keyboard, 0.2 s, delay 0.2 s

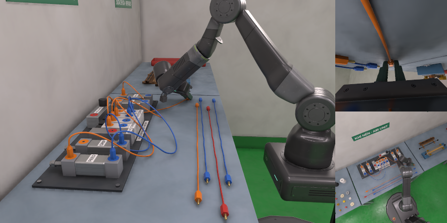R 94 377 1231, 51 64 57, -75 0 67, 15. Base. Camera 1194, 0 34 94, 100 1 0

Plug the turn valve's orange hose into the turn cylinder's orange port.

> a5 r19 s4 k1 j1 x15
